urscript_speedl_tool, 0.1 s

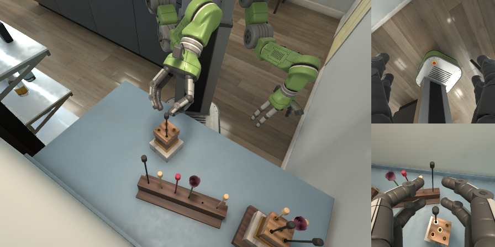R -19 425 334, -34 55 -76, -92 -1 40, 25, tips 18 -20 147, 18 21 146, -18 20 146, -18 -20 146. L 401 673 510, 0 100 0, -92 0 -40, 126, tips 18 74 147, 18 -74 147, -18 -74 147, -18 74 147. Base. Camera 1580, 6 83 56, 100 -7 0

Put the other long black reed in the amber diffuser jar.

speedl(in_tool([0.091, -0.021, 0.185, -0.22, 0.10, 0.19]), a=5) # right
rq_move(204) # right
set_thumb([0.000, 0.000, 0.000]) # right
set_index([0.000, 0.000, 0.000]) # right
set_middle([0.000, 0.000, 0.000]) # right
set_ring([0.000, 0.000, 0.000]) # right
speedl(in_tool([0.000, 0.000, 0.000, 0.00, 0.00, 0.00]), a=5) # left
rq_move(0) # left
set_thumb([0.000, 0.000, 0.000]) # left
set_index([0.000, 0.000, 0.000]) # left
set_middle([0.000, 0.000, 0.000]) # left
set_ring([0.000, 0.000, 0.000]) # left
set_base([0.000, 0.000, 0.00])
